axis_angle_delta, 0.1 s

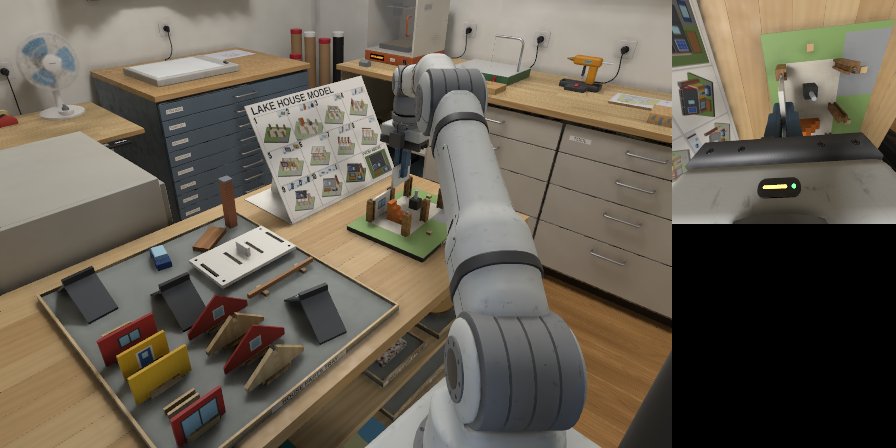R 614 -483 101, 0 1 -100, -99 -15 0, 5. Base. Camera -56 345 585, 63 -57 -52, -67 -74 1

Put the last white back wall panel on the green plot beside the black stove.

position: 0.0 0.0 -0.2; rotation: 0.85 0.51 0.17 0.2; gripper: 0.0
